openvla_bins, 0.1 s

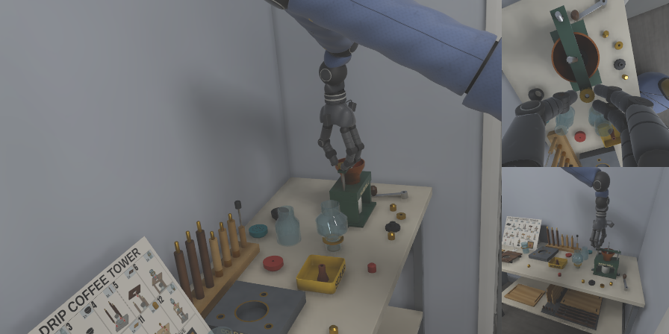R 261 -19 1641, 14 92 37, 66 19 -73, 27, tips 0 -25 177, 15 24 178, -15 24 178. Base. Camera 1620, -13 -92 -37

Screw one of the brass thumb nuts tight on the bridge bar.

128 128 128 123 94 115 46 128 128 128 128 128 128 128 128 128 128 128 128
